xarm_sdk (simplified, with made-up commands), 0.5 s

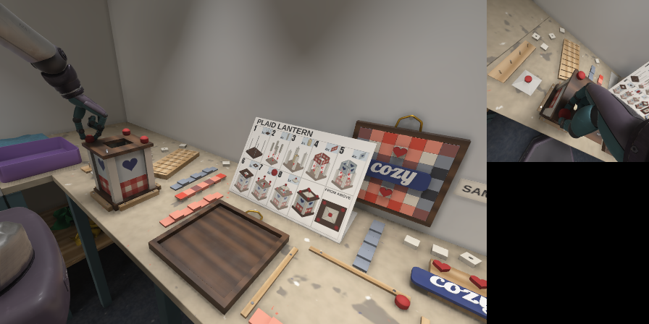R 330 442 216, -27 0 -96, 96 4 -27, 9, tips 17 30 124, 15 63 124, 7 45 63, -10 43 56, -22 41 51. Base. Camera 152 -400 466, 67 62 -41, 69 -72 4
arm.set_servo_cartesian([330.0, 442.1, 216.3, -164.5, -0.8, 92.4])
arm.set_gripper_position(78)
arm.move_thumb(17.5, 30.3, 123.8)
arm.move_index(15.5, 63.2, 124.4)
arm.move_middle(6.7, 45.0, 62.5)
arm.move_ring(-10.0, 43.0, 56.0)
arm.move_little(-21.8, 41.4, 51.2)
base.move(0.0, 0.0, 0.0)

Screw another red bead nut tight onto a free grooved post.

arm.set_servo_cartesian([328.2, 439.8, 215.2, -164.9, 0.1, 21.1])
arm.set_gripper_position(0)
arm.move_thumb(17.5, 44.1, 120.3)
arm.move_index(17.0, 50.8, 121.3)
arm.move_middle(6.7, 44.8, 63.2)
arm.move_ring(-10.3, 42.5, 56.2)
arm.move_little(-21.1, 40.6, 51.7)
base.move(0.0, -0.1, 0.0)
